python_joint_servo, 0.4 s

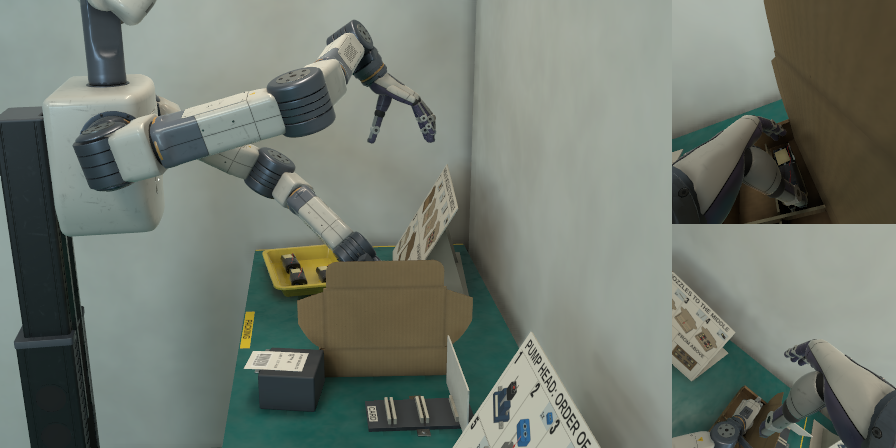R joints 105 13 -85 81 -111 87 -112, 625 23 472, 0 0 -100, 100 0 0, 96, tips 15 -12 123, 21 106 124, 4 106 125, -13 107 122, -28 104 102. L joints 60 9 -95 64 29 -32 87, 625 -99 62, 0 -41 -91, -99 13 -6, 90, tips 15 6 125, 23 -99 126, 6 -99 126, -10 -43 56, -22 -42 51. Torso joints 816. Base. Camera 267 -1666 846, 12 94 -31, 99 -14 -2
right.servo_j([1.833, 0.222, -1.485, 1.412, -1.941, 1.510, -1.955])
right.gripper.move(0.096)
right.move_thumb(0.015, -0.012, 0.123)
right.move_index(0.021, 0.106, 0.124)
right.move_middle(0.004, 0.106, 0.125)
right.move_ring(-0.013, 0.107, 0.122)
right.move_little(-0.028, 0.104, 0.102)
left.servo_j([1.054, 0.158, -1.661, 1.123, 0.508, -0.562, 1.515])
left.gripper.move(0.090)
left.move_thumb(0.015, 0.006, 0.125)
left.move_index(0.023, -0.099, 0.126)
left.move_middle(0.006, -0.099, 0.126)
left.move_ring(-0.010, -0.043, 0.056)
left.move_little(-0.022, -0.042, 0.051)
torso.move(0.816)
base.move(0.000, 0.000, 0.000)

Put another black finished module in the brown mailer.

left.servo_j([1.118, 0.192, -1.669, 1.219, 0.556, -0.624, 1.523])
left.gripper.move(0.092)
left.move_index(0.023, -0.100, 0.126)
left.move_middle(0.006, -0.101, 0.126)
left.move_ring(-0.010, -0.041, 0.062)
left.move_little(-0.021, -0.040, 0.056)
